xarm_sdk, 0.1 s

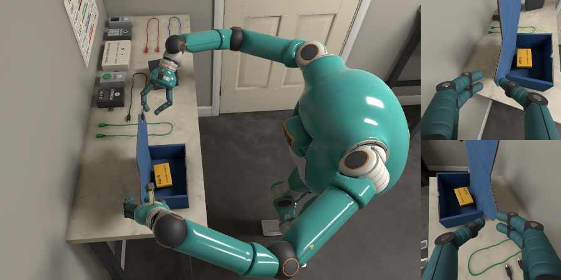R 632 -139 190, 42 66 -63, 91 -31 27, 18, tips 0 -18 144, 12 16 145, -12 16 145. L 663 222 192, 40 -67 -63, -92 -28 -28, 26, tips 0 22 145, 12 -21 147, -12 -21 147. Base. Camera 520 691 1047, -7 -62 -78, -100 10 1
right.set_servo_cartesian([632.2, -139.1, 189.7, 156.6, -46.7, 88.4])
right.set_gripper_position(119)
right.move_thumb(0.0, -18.5, 143.7)
right.move_index(11.5, 16.0, 145.3)
right.move_middle(-11.5, 16.4, 145.2)
left.set_servo_cartesian([662.5, 221.8, 192.1, -156.0, -46.4, -91.0])
left.set_gripper_position(177)
left.move_thumb(0.0, 22.3, 145.3)
left.move_index(11.5, -21.1, 147.0)
left.move_middle(-11.5, -21.1, 147.0)
base.move(0.0, 0.0, 0.0)

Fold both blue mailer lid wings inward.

right.set_servo_cartesian([653.8, -135.3, 190.8, 155.9, -46.2, 89.6])
right.set_gripper_position(175)
right.move_thumb(0.0, -22.4, 145.6)
right.move_index(11.5, 21.3, 146.8)
right.move_middle(-11.5, 21.0, 146.5)
left.set_servo_cartesian([662.6, 222.0, 192.0, -156.0, -46.5, -91.0])
left.move_thumb(0.0, 22.6, 145.9)
left.move_index(11.5, -21.0, 147.1)
left.move_middle(-11.5, -20.9, 147.1)
base.move(0.1, -0.2, 0.0)
